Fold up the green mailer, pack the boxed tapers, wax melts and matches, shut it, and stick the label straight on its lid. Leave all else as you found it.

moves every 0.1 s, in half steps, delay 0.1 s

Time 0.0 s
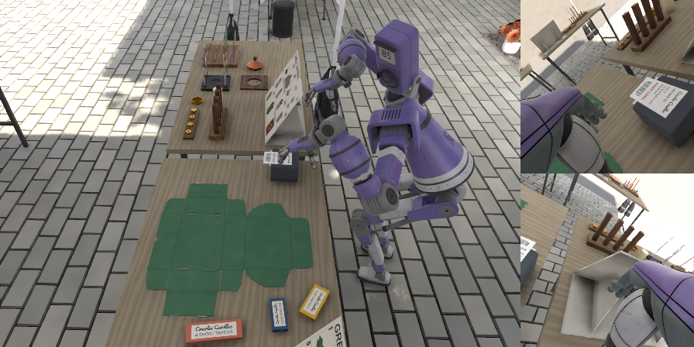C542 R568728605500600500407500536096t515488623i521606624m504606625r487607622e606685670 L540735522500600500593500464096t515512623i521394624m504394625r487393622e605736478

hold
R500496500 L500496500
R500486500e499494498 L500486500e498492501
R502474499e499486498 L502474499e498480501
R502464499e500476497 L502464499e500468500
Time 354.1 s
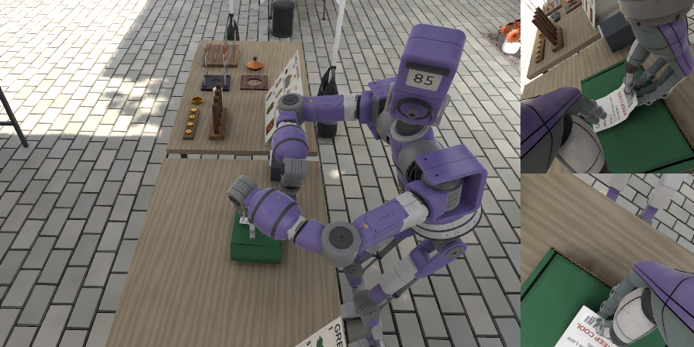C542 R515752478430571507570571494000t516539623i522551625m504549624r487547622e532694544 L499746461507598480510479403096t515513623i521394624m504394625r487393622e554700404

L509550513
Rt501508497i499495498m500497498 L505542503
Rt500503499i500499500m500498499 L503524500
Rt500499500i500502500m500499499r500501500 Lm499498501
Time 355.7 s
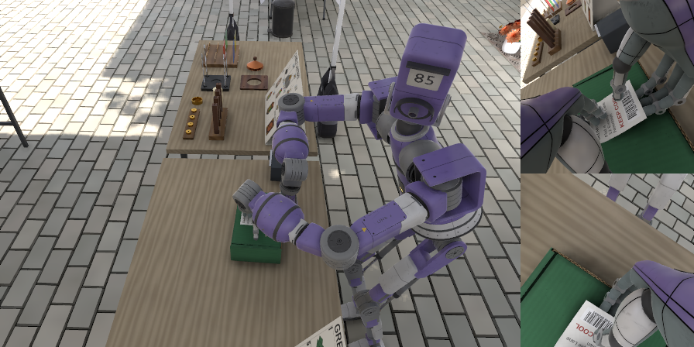C542 R516752477430571507570571494024t515529624i521565625m504570625r487565622e532694544 L501753464506598483510483402096t515513623i521395624m504396626r487393622e555704403

Lm498490499
Lm498489499
R496502501
R494502502 Lm498489499
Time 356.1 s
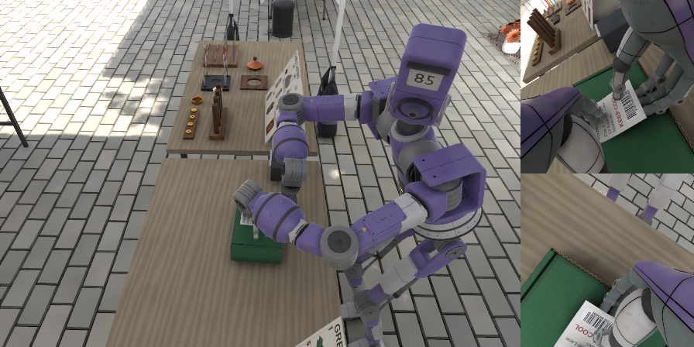C542 R516752477430571507570571494021t515529624i521565625m504565625r487565622e532694544 L501753464506598483510483402096t515513623i521395624m504396626r487393622e555704403

Lm498488499
hold
Lm498488498
Lm498488498
Lm498487498
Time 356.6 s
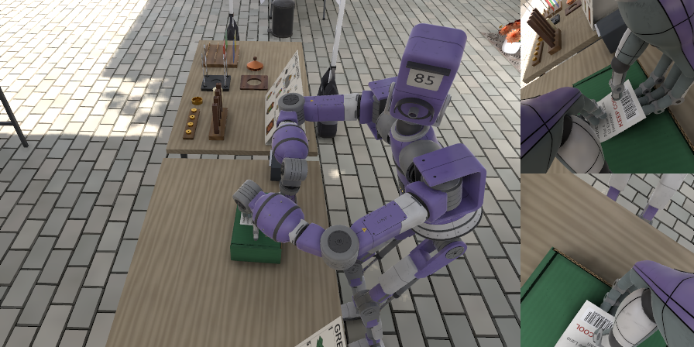C542 R515753478430571507570571494021t515529624i521565625m504565625r487565622e532694545 L501753464506598483511483402096t515513623i521395624m504395625r487393622e555704403

hold
R503500500
R523498499
R544496499e499496498 Lm499487498
R551496506e500496506 Lm499486498
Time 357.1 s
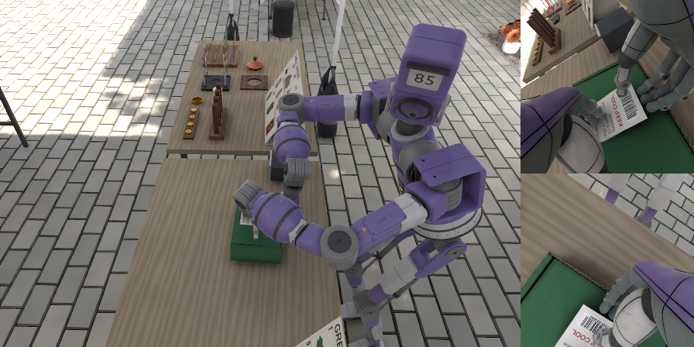C542 R521752477429571506570571494021t515529624i521565625m504565625r487565622e532694544 L501753464506598483511483402096t515513623i521395624m504395625r487393622e555704403

R544496523e503498519
R527498556e511496552
R507498578
R482498580
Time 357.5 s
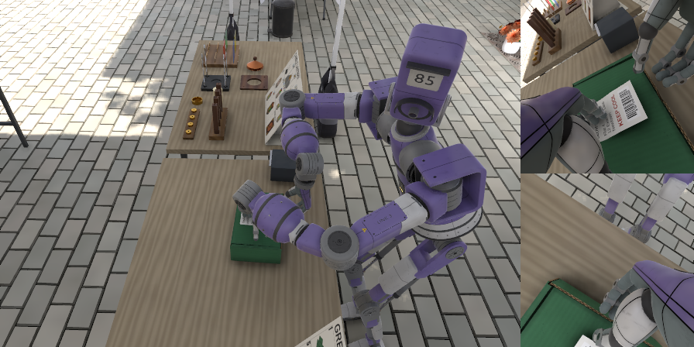C542 R527751487429571506570571494021t515529624i521565625m504565625r487565622e535693554 L501753464506598483511483402096t515513623i521395624m504394625r487393622e555704403

R459500568 Lm498486498
R437504552
R432510541
R459524520 Lm499491498
